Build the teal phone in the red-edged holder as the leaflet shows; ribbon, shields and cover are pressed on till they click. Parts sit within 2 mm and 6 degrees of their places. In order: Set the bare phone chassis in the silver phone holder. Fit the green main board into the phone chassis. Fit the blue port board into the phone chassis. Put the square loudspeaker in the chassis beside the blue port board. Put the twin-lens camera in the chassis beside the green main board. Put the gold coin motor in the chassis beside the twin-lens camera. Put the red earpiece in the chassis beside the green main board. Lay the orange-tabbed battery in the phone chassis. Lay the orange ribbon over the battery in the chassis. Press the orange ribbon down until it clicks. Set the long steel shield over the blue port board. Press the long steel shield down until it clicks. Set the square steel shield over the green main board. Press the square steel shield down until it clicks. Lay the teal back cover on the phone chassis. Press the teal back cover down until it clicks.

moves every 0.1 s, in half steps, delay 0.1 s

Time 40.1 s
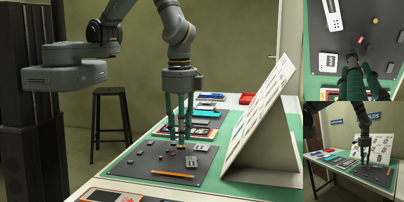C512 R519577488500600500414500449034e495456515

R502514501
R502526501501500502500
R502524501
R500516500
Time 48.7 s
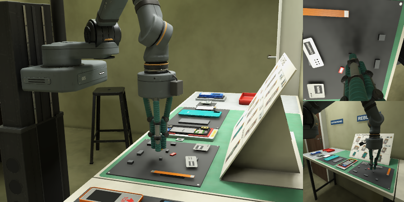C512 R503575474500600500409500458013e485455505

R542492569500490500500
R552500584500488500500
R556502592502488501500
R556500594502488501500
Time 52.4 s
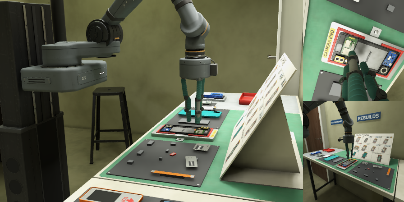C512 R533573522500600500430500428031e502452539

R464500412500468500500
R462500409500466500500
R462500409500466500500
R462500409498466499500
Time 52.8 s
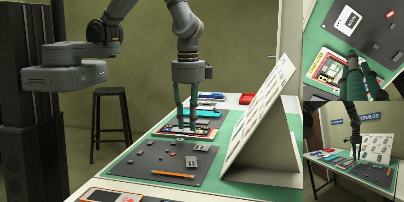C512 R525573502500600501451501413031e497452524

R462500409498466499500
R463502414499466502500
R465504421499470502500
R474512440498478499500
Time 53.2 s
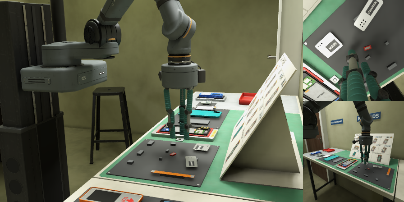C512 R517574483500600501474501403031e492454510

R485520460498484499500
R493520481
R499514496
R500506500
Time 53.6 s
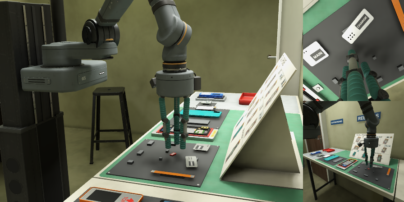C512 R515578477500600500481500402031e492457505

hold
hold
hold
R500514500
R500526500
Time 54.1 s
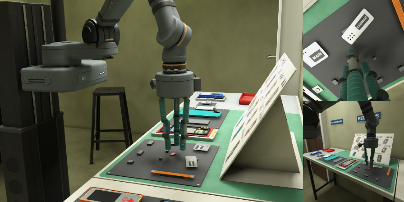C512 R515578477500600500481500402031e492457504

R500524500
R500516500
R500508500
R500506500
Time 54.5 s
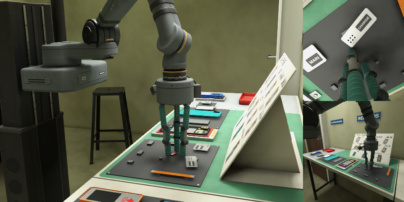C512 R515583477500600500481500402031e494460503

hold
hold
R500500500502498501490
hold
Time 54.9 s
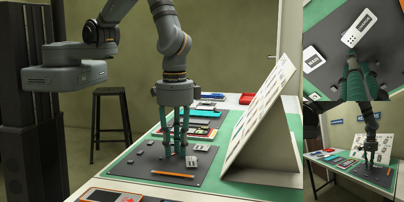C512 R515583477500600500481500402031e494460502

R500500500500500500500
hold
hold
hold
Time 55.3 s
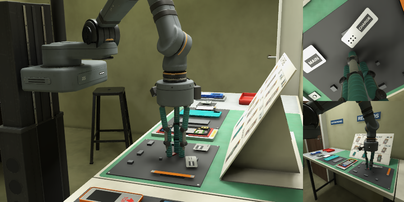C512 R515583477500600500481500402023e494460502

hold
hold
R500488500
R500472500
R505458506
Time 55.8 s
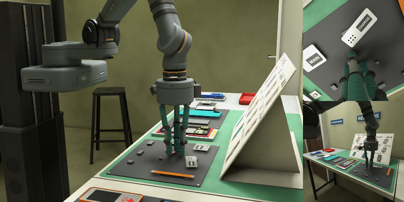C512 R515581477500600500481500402023e493458503

R512452516500496500500
R527466537500490500500
R543488559500484500500
R557500575500480500500
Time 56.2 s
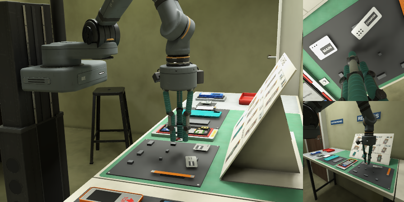C512 R520573485500600500488500401023e494454511

R563500583500480500500
R564500586500480500500e539506566
R564500586500478500500
R562500585500478500500
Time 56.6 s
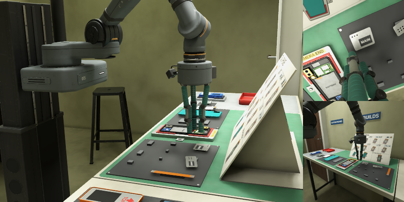C512 R534573504500600500504500400023e502455525

R558502578500480500500
R546506562501484498500
R533508543501488498500
R515508521
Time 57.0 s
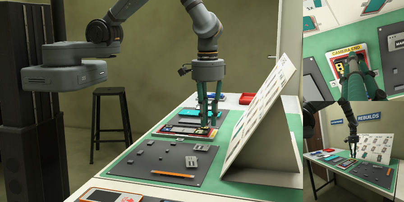C512 R544574518500600499517499401023e508457535

R505508506
hold
R501502498
hold
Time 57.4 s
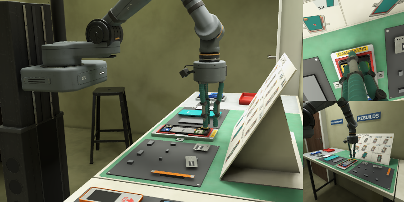C512 R545576519500600500517500402023e509457535

R500500500
hold
R500508500
R500514500502502501500
R500514500
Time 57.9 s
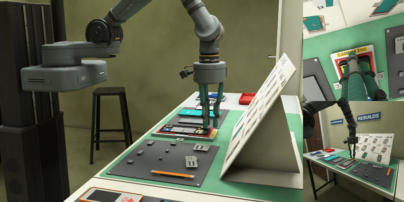C512 R545577519500600500517500401023e510458534

R500508500
R500504500
hold
R500502500
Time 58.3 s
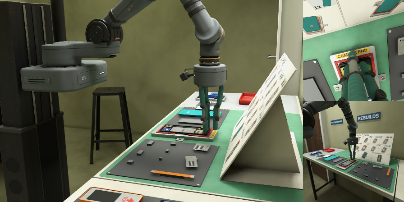C512 R545578519500600501516501401023e510459534

R500502500500500500505
hold
hold
hold
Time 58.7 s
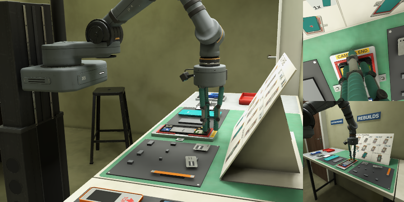C512 R545579519500600501516501401028e511459534

hold
hold
R500488500
R499478502500500500540
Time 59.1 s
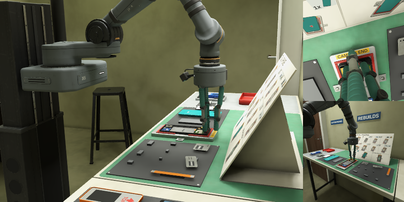C512 R545578519500600501516501401028e510459534

R500474508500502500540
R500480521499506502540
R505488547500516500539
R507496575500524500500
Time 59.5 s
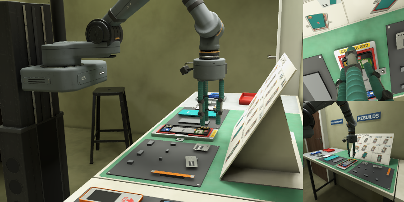C512 R545573524500600501510501401053e509456539

R506500593500530500500
R508500600500534500500
R507500602500534500500
R508500605500534500500
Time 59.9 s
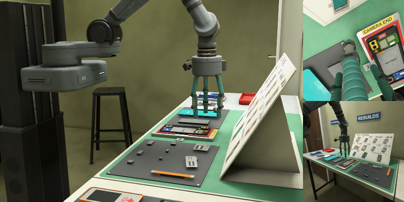C512 R547573546500600500486500401075e509454554

R508500605502534501500
R508500605502534501500
R508500605500534500500
R507500604500534500500
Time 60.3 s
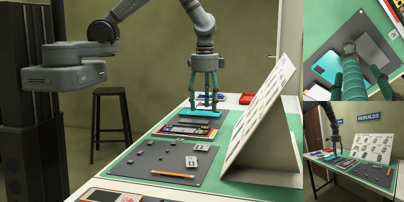C512 R548573569499600500460499408075e509455571

R507500602502534499500
R507500602502534499500
R509500603500534500500
R509500597500532500500
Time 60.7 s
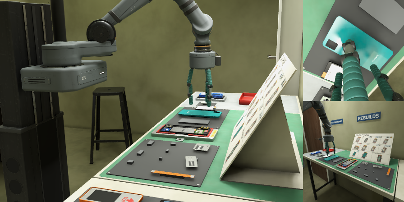C512 R550573592499600500438499422075e508458586

R505502575501524498500
R504504549502516499500
R503504524502510499500
R502504509
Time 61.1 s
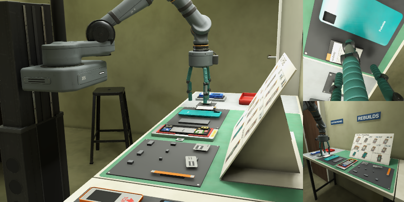C512 R550574604500600500427500432075e508460594

hold
hold
hold
hold
hold
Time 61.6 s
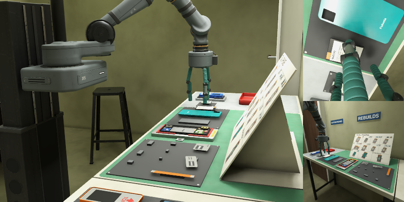C512 R550574604500600500427500432075e508460594

R500516500499498502500
R501530498
R501530498
R500522500
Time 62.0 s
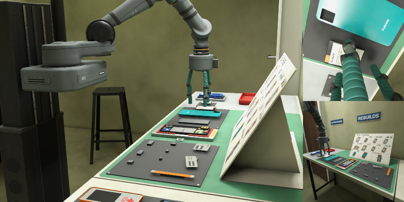C512 R551579604499600500428499431075e510463594

R498514501
R500510500
R500506500
R500504500
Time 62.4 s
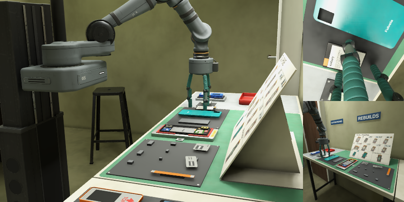C512 R550582604500600500428500431075e511465594

hold
hold
R500500500500500500491
hold
hold
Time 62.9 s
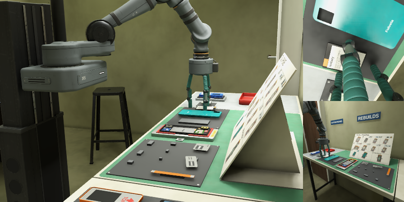C512 R550582604500600500428500431073e511465594

hold
hold
hold
R500488500
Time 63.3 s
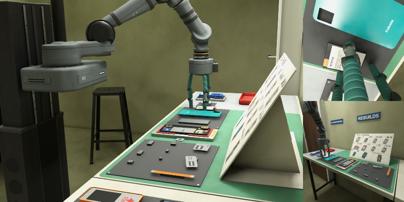C512 R550582604500600500428500431068e511465594

R499474498
R496464493
R494460486
R484474462
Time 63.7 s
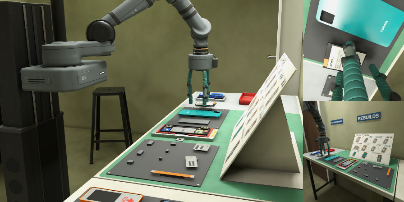C512 R550575602500600500428500431068e508460593

R475492438
R468500419500502500500e485480458
R462500409
R459500406499502502500
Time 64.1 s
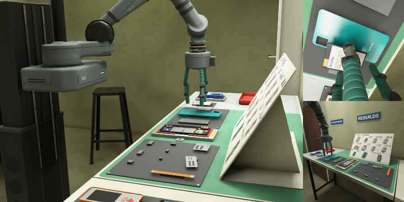C512 R543574586500600500427500431068e505455583

R462500405498504501500
R462500405
R461500407499502502500
R459498406
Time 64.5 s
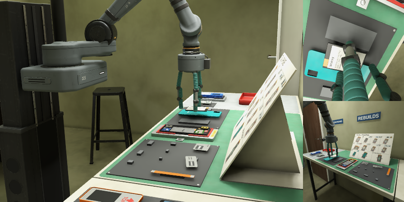C512 R534574565500600500426500433068e502451569

R461500407500502500500
R462500405498504499500
R461500407
R460500409499502502500
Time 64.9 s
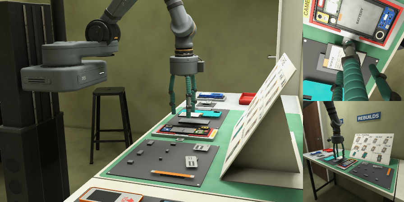C512 R526574544500600500425501434068e499448554

R462502416499502502500
R472506433
R480512454
R490512478
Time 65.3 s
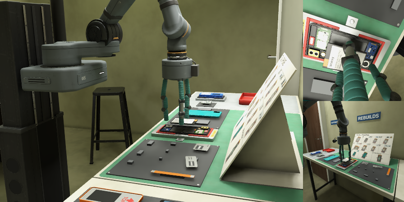C512 R519575529500600501424500435068e497448543

R497510495
R500506500498502499500
hold
hold
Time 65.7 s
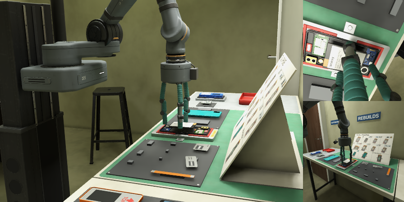C512 R519577528500600500423500436068e498449542

hold
R500506500
R500514500501500502500
R500514500
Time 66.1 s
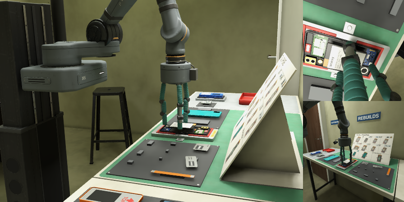C512 R519578528499600500423500436068e499450541

R501508498500500500500
R500504500
hold
hold
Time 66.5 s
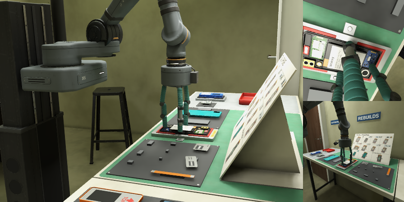C512 R519579528499600500423500436068e500451541

R500500500500500500505
hold
hold
hold
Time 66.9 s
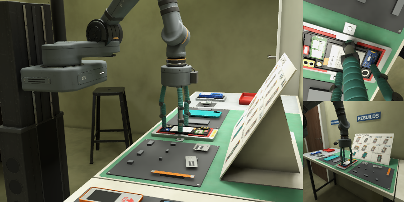C512 R519579528499600500423500436073e500451541

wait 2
R500488500
R501478498500500500460
R498472491500502500460
R496474478500504500460
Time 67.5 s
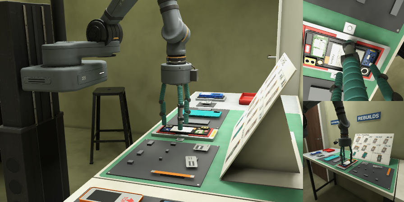C512 R519576528499600500423500436070e497449542

R496484451500508500461
R493496427500512500500
R488502407500516500500
R487502398500518500500
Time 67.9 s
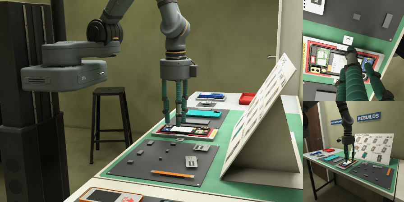C512 R518573516499600500419500442037e494449532

R487500396500518500500
R487500396500518500500
R489500397498520499500
R487500396498520499500
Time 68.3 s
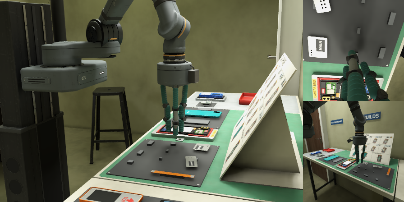C512 R515574492499600501411500454028e492453516

R487500398498518499500
R487500396498518499500
R489500397498518499500
R489500397498518499500
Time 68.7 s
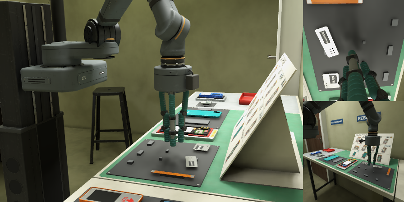C512 R512573469499600501405499467028e489458501

R489500398499518498500
R489502405499516498500
R491508426498512499500
R495514448498510499500
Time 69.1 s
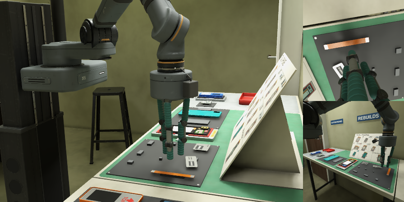C512 R510574448500600501402500480028e486466488

R499516475
R498514491
hold
hold
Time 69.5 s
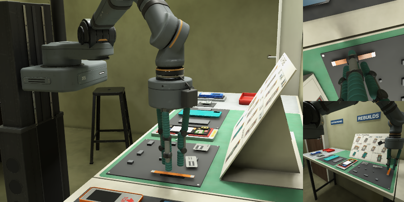C512 R510577443500600500401500483028e486469485

R500500500500500500500
R500500500
hold
R502500501
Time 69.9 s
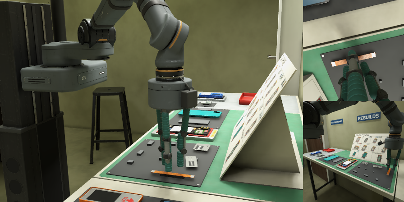C512 R510577443500600500401500483028e486469485

R503506505
R503514509
R503516509
R503516509
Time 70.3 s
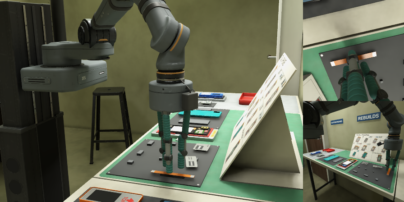C512 R510579444500600500401500483028e487470485

R500514506
R499512502
R501508498
R501506498
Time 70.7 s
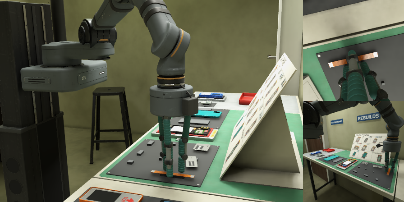C512 R511582445500600500401500483028e487471485

hold
hold
R500500500500500500490
hold
